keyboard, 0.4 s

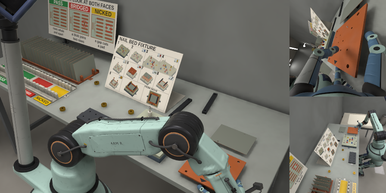R 238 802 663, -13 17 98, 2 99 -17, 97, tips 0 -5 145, 71 41 147, -71 41 147. Base. Camera 853, -2 56 83, 100 4 0

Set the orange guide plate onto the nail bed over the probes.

> a1 f1 w13 x1
